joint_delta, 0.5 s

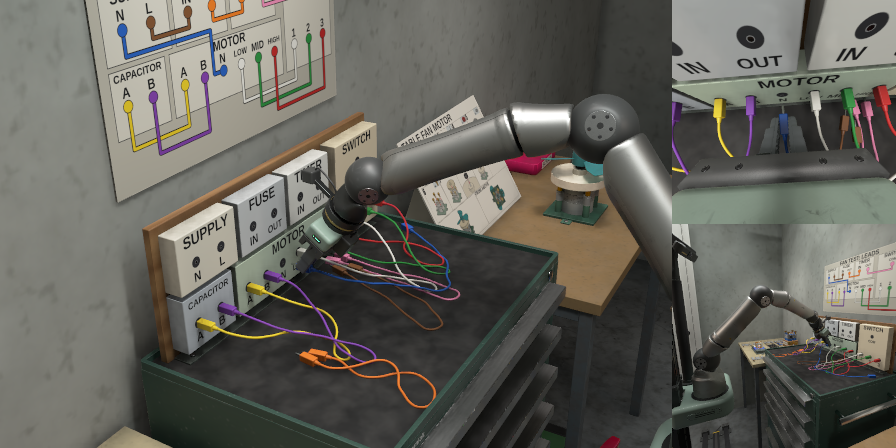R joints 26 39 42 84 -47 35 33, 744 14 1039, 58 0 -81, 0 -100 0, 12. Torso joints 498. Camera -7 1069 1732, 49 -76 -43, -85 -53 -3

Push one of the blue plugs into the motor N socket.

R497507497493498498499488
